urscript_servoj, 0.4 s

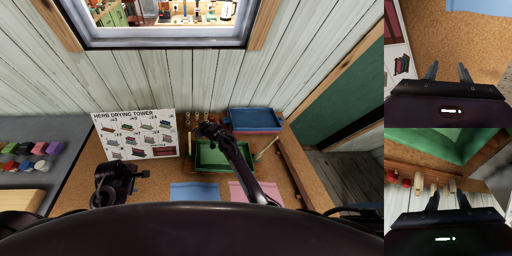R joints 5 5 -19 92 -19 -50 11, 575 -36 107, 61 34 -72, -48 88 0, 42. L joints -41 -2 3 140 8 -96 78, 257 250 131, 6 0 -100, -100 0 -6, 48. Torso joints 841. Base. Head 0 54. Camera 125 0 742, 58 0 -81, 0 -100 0
servoj([0.0953, 0.0851, -0.3308, 1.6054, -0.3231, -0.8680, 0.1972]) # right
rq_move(157) # right
servoj([-0.7225, -0.0392, 0.0594, 2.4509, 0.1454, -1.6684, 1.3585]) # left
rq_move(143) # left
set_torso([0.841])
set_base([0.000, 0.000, 0.0000])
set_head([-0.0013, 0.9509])

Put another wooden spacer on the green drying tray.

servoj([0.2942, -0.0043, -0.3981, 1.2908, -0.2709, -0.7735, 0.1495]) # right
servoj([-0.7237, -0.0404, 0.0597, 2.4517, 0.1456, -1.6678, 1.3573]) # left
set_base([0.000, 0.000, 0.0001])
